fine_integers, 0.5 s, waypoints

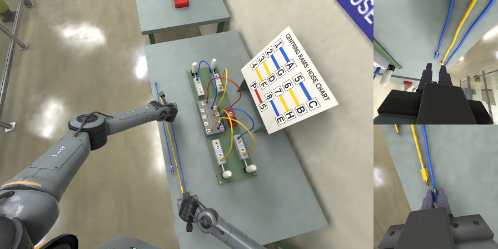R 165 -2 32, 12 7 -99, 50 -87 0, 14. L 618 258 78, 53 31 -79, -50 86 0, 20. Base. Camera 213 16 952, 35 11 -93, 29 -96 0
16536,-224,3230,-29929,-8027,-2067,1359,61838,25779,7828,-6501,24048,2198,1955,0,0,0

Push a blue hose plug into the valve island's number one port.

12938,-2233,1780,-29928,-8030,-2058,0,60672,25074,7831,-6494,24052,2190,1955,-3,-7,0
